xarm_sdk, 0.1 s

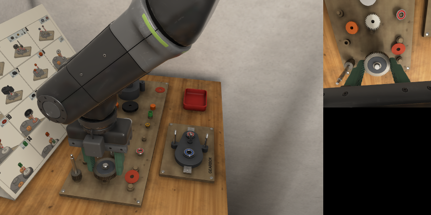R 500 238 48, 0 0 -100, -67 -74 0, 50. Camera 128 360 498, 65 -45 -61, -56 -83 2
arm.set_servo_cartesian([499.9, 238.2, 47.8, -179.9, -0.1, -42.3])
arm.set_gripper_position(387)

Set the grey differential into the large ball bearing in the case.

arm.set_servo_cartesian([492.9, 205.4, 76.1, -180.0, -0.1, -42.3])
arm.set_gripper_position(320)
